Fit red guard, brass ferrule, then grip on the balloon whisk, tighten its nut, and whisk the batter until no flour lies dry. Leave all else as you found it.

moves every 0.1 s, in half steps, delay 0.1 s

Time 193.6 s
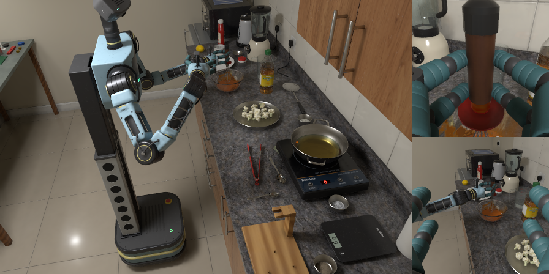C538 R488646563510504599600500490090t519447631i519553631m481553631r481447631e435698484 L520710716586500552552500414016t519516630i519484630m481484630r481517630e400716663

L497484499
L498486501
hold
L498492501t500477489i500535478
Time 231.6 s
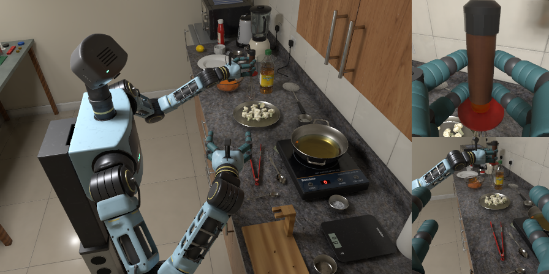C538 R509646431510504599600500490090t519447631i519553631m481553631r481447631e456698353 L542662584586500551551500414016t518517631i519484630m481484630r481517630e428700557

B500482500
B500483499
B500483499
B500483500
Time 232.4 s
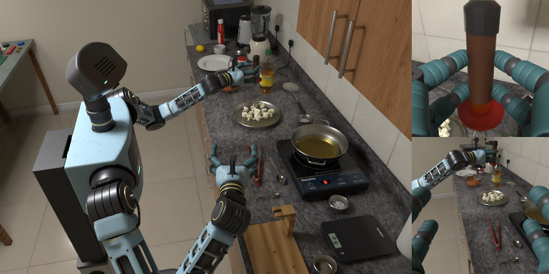C538 R512646417510504599599500490090t519447631i519553631m481553631r481447631e458698338 L545662569586500551551500414016t518517631i519484630m481484630r481517630e430700543

B499486500
B499487500
B500488500
B501489500
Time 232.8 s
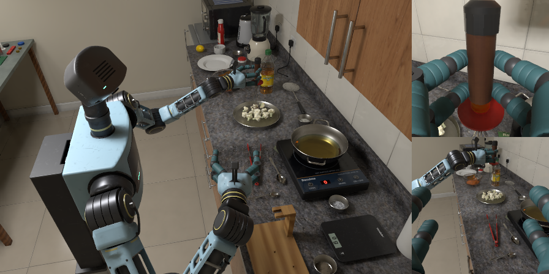C538 R512646411510504599599500490090t519447631i519553631m481553631r481447631e459698332 L545662563586500551551500414016t518517631i519484630m481484630r481517630e431700537

B500490500
B500492500
B500494500
B500496500
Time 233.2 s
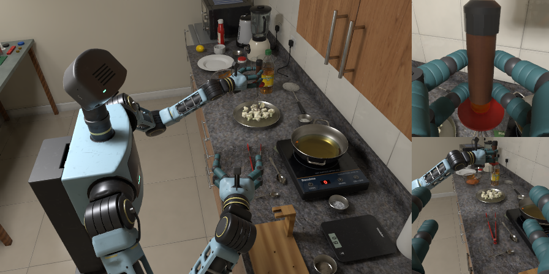C538 R513646407510504599599500490090t519447631i519553631m481553631r481447631e459698328 L546662559586500551551500414016t518517631i519484630m481484630r481517630e432700533

B500497500
hold
hold
hold
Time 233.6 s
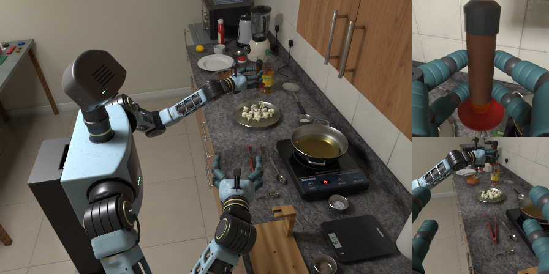C538 R513646406510504599599500490090t519447631i519553631m481553631r481447631e460698327 L546662559586500551551500414016t518517631i519484630m481484630r481517630e432700531

hold
hold
L493502475500504500500
L488508447500506500500
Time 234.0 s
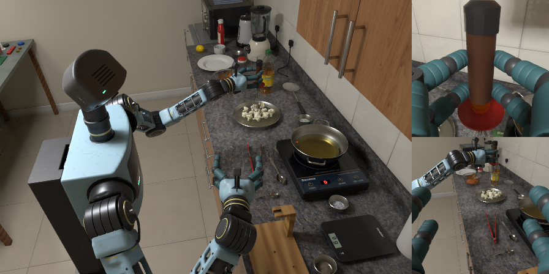C538 R513646406510504599599500490090t519447631i519553631m481553631r481447631e460698327 L546662558586500551551500414016t518517631i519484630m481484630r481517630e432700531

L481516411500510500500e483524476
L477522387500514500500e479530469
L475526371500518500500e479532465
L473528363500518500500e480534461
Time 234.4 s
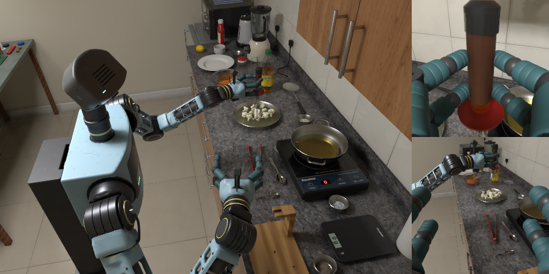C538 R513646406510504599599500490090t519447631i519553631m481553631r481447631e460698327 L544665545589500546546500411016t518517631i519484630m481484630r481517630e430704528

L473528359500518500500e480534456
L473528359500518500500e483532453
L473528359499520498500e485532450
L473528359499520498500e485530450
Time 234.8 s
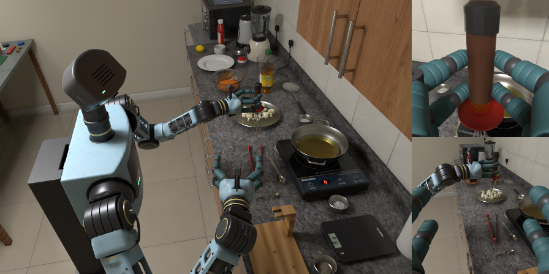C538 R513646406510504599600500490090t519447631i519553631m481553631r481447631e460698327 L540670522593500537537500407016t518517631i519484630m481484630r481517630e427709521

L471528359500520500500e486528448
L471528359500520500500t501479490i500531482m500533480e487524445
L473530359500520500500e489524445
L473528359500520500500e490522442
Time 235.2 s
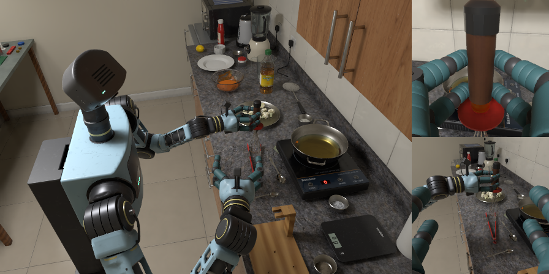C538 R513646406510504599599500490090t519447631i519553631m481553631r481447631e460698327 L536676496597500526526500403016t519517630i519484630m481484630r481517630e424715510

L473528359500520500500i500532481m500534479r500465478e490518442
L473528359500520500500e490516442
L473528359500520500500e490514442
L474532361500518500500e493512443
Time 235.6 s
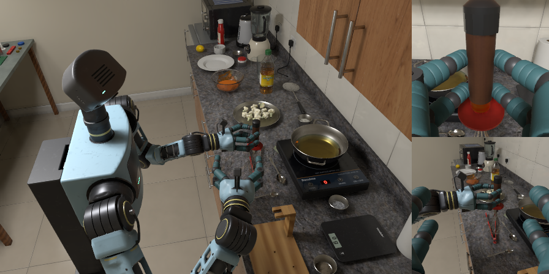C538 R513646406510504599599500490090t519447631i519553631m481553631r481447631e460698327 L533680475599500517517500401016t519517630i519484630m481484630r481517630e422717503

L475538364500518500500e493510443
L479548368500516500500e491508446
L486566378500514500500e490504448
L496582387499512498500e493502450
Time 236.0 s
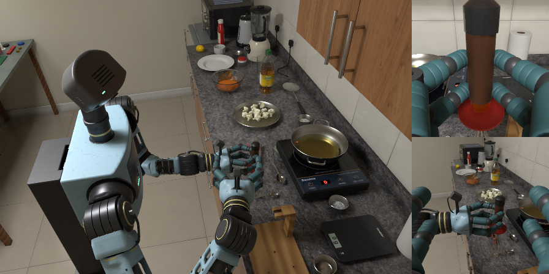C538 R513646406510504599599500490090t519447631i519553631m481553631r481447631e460698327 L530688450600500507507500400016t519517630i519484630m481484630r481517630e421719490

L503600399e497500455
L509608412e506500458
L517602428e519498464
L526588446e530496470
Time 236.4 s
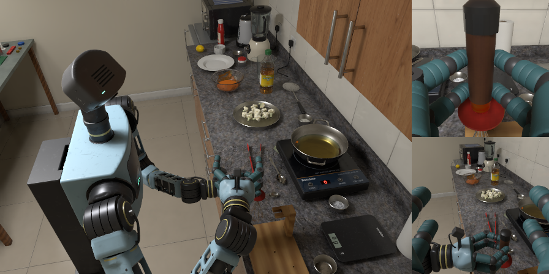C538 R513646406510504599599500490090t519447631i519553631m481553631r481447631e460698327 L531703436600499505505500400016t519517630i519484630m481484630r481517630e420719485

L536560470
L543536489
L532516501
hold
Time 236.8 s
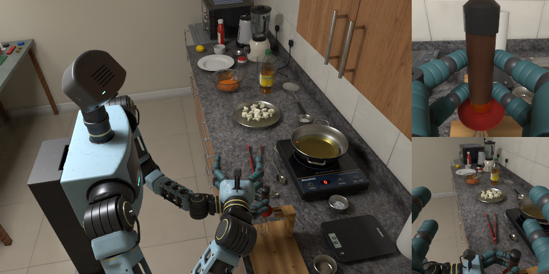C538 R513646406510504599599500490090t519447631i519553631m481553631r481447631e460698327 L538713431600499504504500400016t519517630i519484630m481484630r481517630e426719481

hold
hold
hold
hold
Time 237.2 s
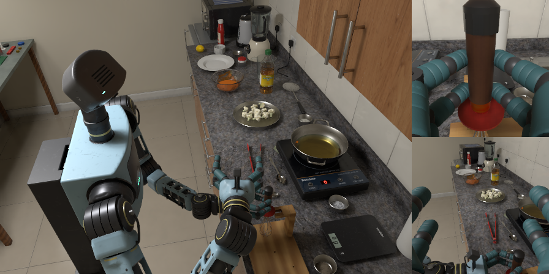C538 R513646406510504599599500490090t519447631i519553631m481553631r481447631e460698327 L539713431600499504504500400016t519517630i519484630m481484630r481517630e427718480

hold
L499498503
hold
hold
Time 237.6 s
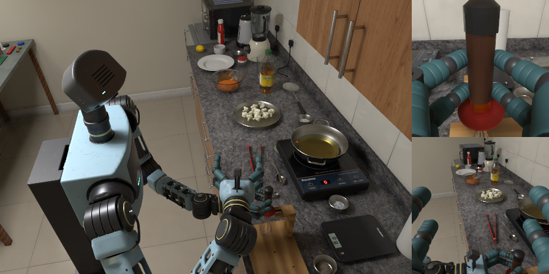C538 R513646406510504599599500490090t519447631i519553631m481553631r481447631e460698327 L539713431600500504504500400016t519517630i519484630m481484630r481517630e427718480

L497498503
L501498504
L511498507
L518498509
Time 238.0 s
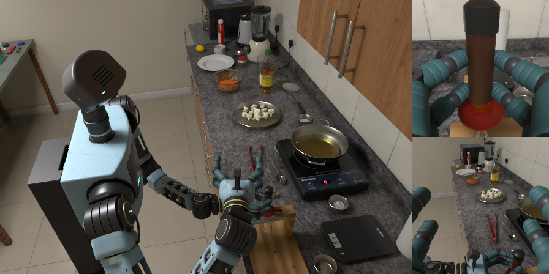C538 R513646406510504599599500490090t519447631i519553631m481553631r481447631e460698327 L540713431600500504504500400016t519517630i519484630m481484630r481517630e427718480

L522498509501500502500
L519498506501504502500
L515498499501512502500
L508498497500520500500
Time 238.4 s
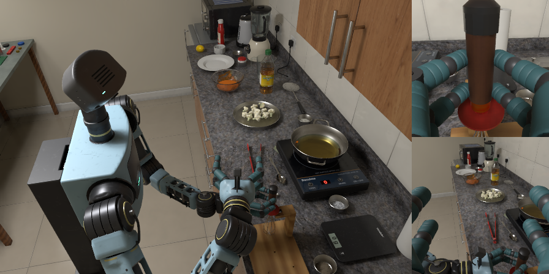C538 R513646406510504599599500490090t519447631i519553631m481553631r481447631e460698327 L543713432600500503503500400016t519517630i519484630m481484630r481517630e430718480

L504498499500528500500
L501498502500530500500e494502536
L500498506500532500500e488502532
L500498506499530498500e488502526
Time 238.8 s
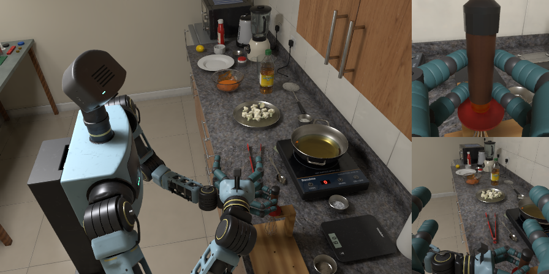C538 R513646406510504599599500490090t519447631i519553631m481553631r481447631e460698327 L545713431599501488488501401016t519517630i519484630m481484630r481517630e430718485

L503496508499528498500e497500527
L507498508499528498500t500478490i500533481e507498532
L509496507497526499500e518494540
L514496510497524499500e529490545
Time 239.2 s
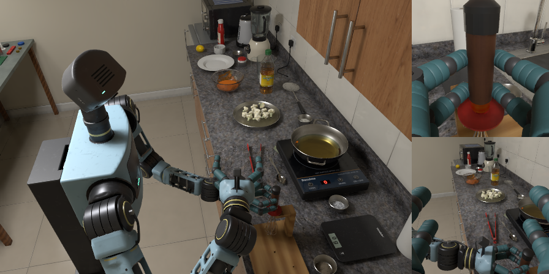C538 R513646406510504599599500490090t519447631i519553631m481553631r481447631e460698327 L545713432596500472472501404016t519517630i519484630m481484630r481517630e429718490

L519498510500518500500e533488539
L520498510500514500500e528490524
L518502509
L511504507
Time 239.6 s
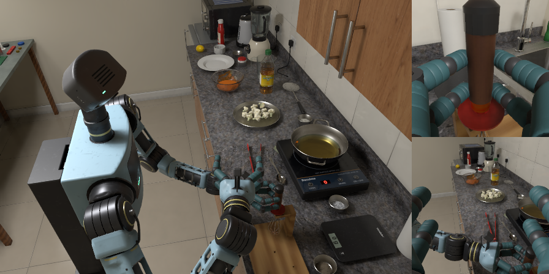C538 R513646406510504599599500490090t519447631i519553631m481553631r481447631e460698327 L549713433593500462462500407016t519516630i519484630m481484630r481517630e433717496

hold
hold
hold
hold
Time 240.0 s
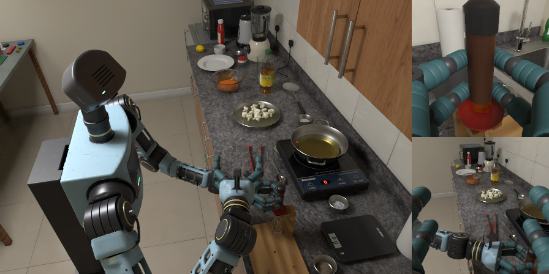C538 R513646406510504599599500490090t519447631i519553631m481553631r481447631e460698327 L550714433592500461461500408016t519516630i519484630m481484630r481517630e434716496

Lt500483493i500526487m500527486r500472485
Lt500494498i500509496m500510496r500490496
Lt500501500i500499500m500499500r500501500
Lt500503500i500497500m500497500r500503500
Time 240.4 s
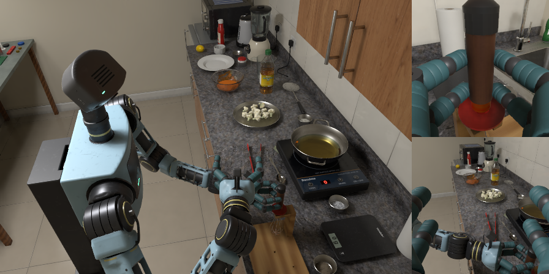C538 R513646406510504599599500490090t519447631i519553631m481553631r481447631e460698327 L550714433592500461461500408018t519517631i519483630m481484630r481518630e434716496

Lt500505500i500496500m500495500r500504500
Lt500510500i500490500m500489500r500509500
Lm500491500r500509500
Lt500505500i500494500r500505500
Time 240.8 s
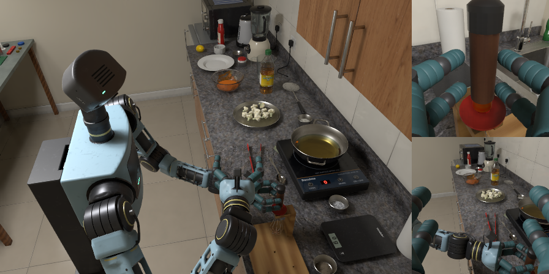C538 R513646406510504599599500490090t519447631i519553631m481553631r481447631e460698327 L550714433592500461461500408033t519525631i519476631m481476631r481525631e434716496

Lm500498500
hold
hold
hold
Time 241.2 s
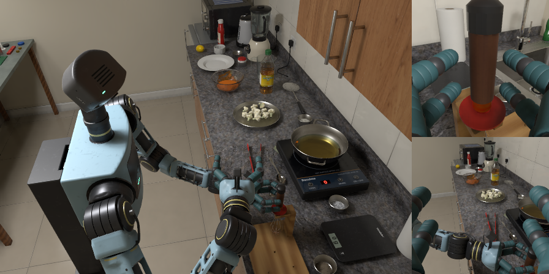C538 R513646406510504599599500490090t519447631i519553631m481553631r481447631e460698327 L550714433592500461461500408040t519528631i519472631m481473631r481528631e434716496

L494498502t500506500i500493500m500493500r500507500
L478496510t500510500i500490500m500489500r500510500
L460496518
L442492527501500502500
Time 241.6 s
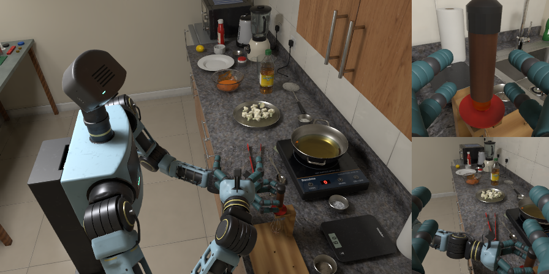C538 R513646406510504599599500490090t519447631i519553631m481553631r481447631e460698327 L548714434592500461461500408053t519535631i519466631m481466631r481534631e434716496

L432486530502500506500t500505500i500494500m500495500r500506500
L423472536506502511500t500508500i500491500m500492500r500509500
L416462538509504518500
L408454541513506525500
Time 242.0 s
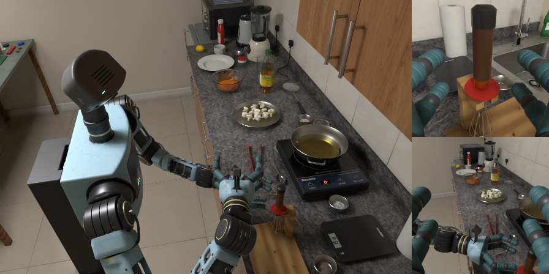C538 R513646406510504599600500490090t519447631i519553631m481553631r481447631e460698327 L538711439592505461461500408069t519543631i519458631m481458631r481542631e427716505

L407452542514506529500e509436620
L417458536514506527500
L435466527510506522500
L459478515
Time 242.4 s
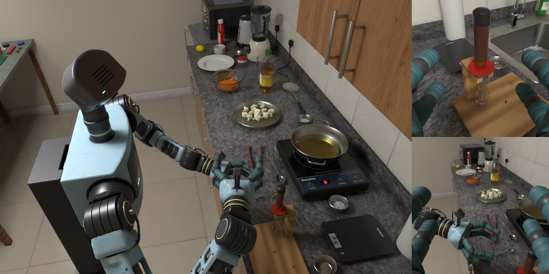C538 R513646406510504599600500490090t519447631i519553631m481553631r481447631e460698327 L523704445589521460459501409074t519545631i519455631m481455631r481545631e427707524

L479488507503502508500
hold
hold
L498500501
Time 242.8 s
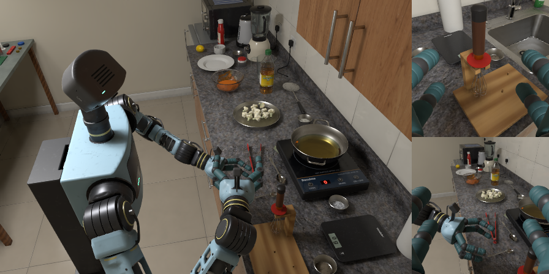C538 R513646406510504599599500490090t519447631i519553631m481553631r481447631e460698327 L520702446587526459457500410074t519545631i519455631m481455631r481545631e427703529

hold
hold
hold
L496500499
